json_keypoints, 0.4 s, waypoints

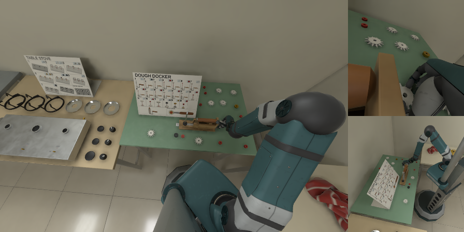R 462 265 2, -5 27 -96, 99 17 0, 18, tips 17 22 107, 18 67 108, 6 44 70. Base. Head 50 62. Camera -19 222 763, 30 36 -88, 76 -65 0
{"arm": {"points": [467.9, 231.9, 117.6, 443.5, 261.5, 2.4, 481.1, 268.0, 2.4], "thumb": [17.0, 22.2, 107.3], "index": [17.6, 67.2, 107.9], "middle": [6.1, 43.5, 69.8]}, "base": [0.0, 0.0, 0.000], "head": [0.865, 1.084]}

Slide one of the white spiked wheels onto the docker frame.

{"arm": {"points": [467.9, 232.1, 139.9, 450.9, 263.0, 24.6, 473.5, 266.8, 24.6], "thumb": [16.1, 28.3, 104.4], "index": [18.4, 58.2, 104.9], "middle": [6.1, 43.5, 65.8]}}
